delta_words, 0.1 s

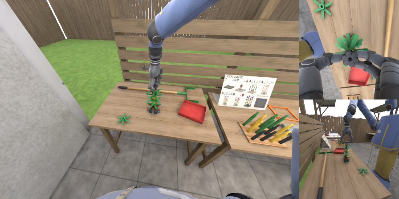R 34 429 580, 1 100 -1, 37 0 93, 32, tips 0 -29 160, 15 27 160, -15 24 159. Base. Head 1 43. Camera 689, 0 68 73, 100 0 0

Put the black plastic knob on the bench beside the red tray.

R left 1 up 3 away 1 ccw 8 close 15t500515493i500488495m500492497 B500500500 E499500
